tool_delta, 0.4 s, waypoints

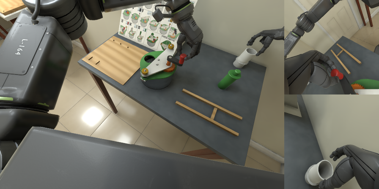R 553 376 477, 0 100 0, -3 0 100, 63, tips 13 2 104, 20 77 106, 5 77 105, -9 33 55, -18 33 50. L 153 291 334, 0 100 0, -79 0 61, 16, tips 13 -25 105, 20 -53 105, 5 -53 105, -8 -36 47, -18 -35 43. Base. Head 10 60. Camera 487, 0 87 50, 100 0 0

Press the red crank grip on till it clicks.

R500498526500500500501t500500500i501500500r500500500l500500500 L501499506500500500486t500499500i500500500m500500500r500500500l500500500 B500500500
